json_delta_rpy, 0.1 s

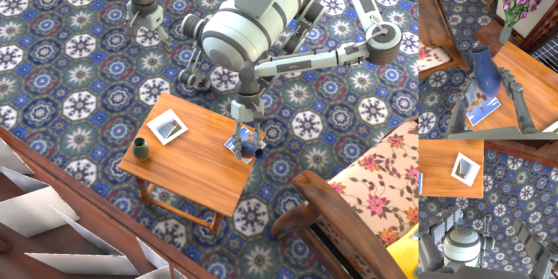R 566 -102 687, 0 0 -100, 0 -100 0, 116. L 621 297 550, 44 40 -81, 82 -54 18, 50. Camera 1122 404 1565, -41 -19 -89, -55 83 7

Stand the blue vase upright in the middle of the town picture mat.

{"left": {"position": {"x": -5.8, "y": -3.3, "z": 0.5}, "rotation": {"roll": 3.3, "pitch": -1.7, "yaw": -1.6}, "grip": 0.35}}
